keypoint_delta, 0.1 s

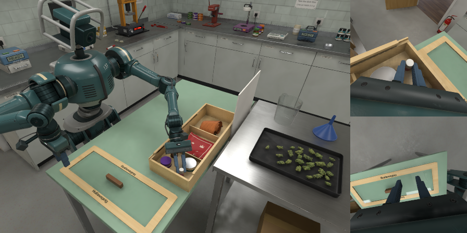R -417 592 528, 0 100 0, -82 0 58, 37. L 27 704 576, 13 66 -74, -98 -1 -18, 18. Base. Camera 763, 0 59 81, 100 0 0

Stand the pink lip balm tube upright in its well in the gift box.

R508506487538500488476501532 L500499500486501497514501503
